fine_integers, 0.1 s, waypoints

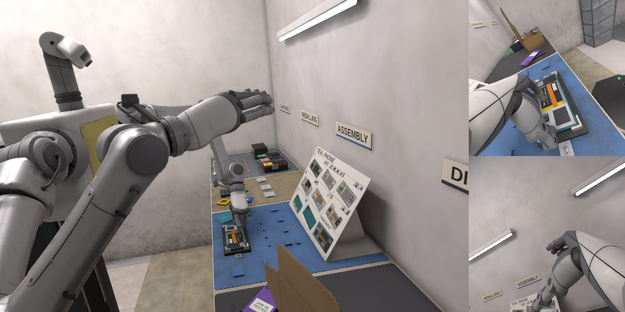R 507 -223 552, 36 90 -24, 88 -25 41, 104, tips 9 -10 133, 25 112 135, 7 113 135, -11 113 131. L 445 229 26, -13 -3 -99, -22 98 0, 37, tips 13 -15 127, 16 -89 129, 7 -47 80, -11 -43 71. Base. Camera 512 -777 628, -4 96 -28, 99 0 -13
50737,-22308,55223,-14940,-15719,-15785,10370,876,-995,13308,2490,11223,13492,654,11267,13535,-1139,11307,13135,44455,22893,2606,3307,-29875,294,3702,1342,-1490,12660,1644,-8885,12901,710,-4739,8006,-1082,-4341,7123,0,0,0

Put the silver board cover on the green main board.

50772,-22183,55250,-14943,-15733,-15787,10370,877,-993,13308,2491,11221,13493,655,11266,13535,-1140,11305,13136,44393,22977,2269,3164,-29833,433,4453,1243,-652,12618,1646,-8839,12899,711,-4742,8020,-1086,-4372,7051,-18,55,-3
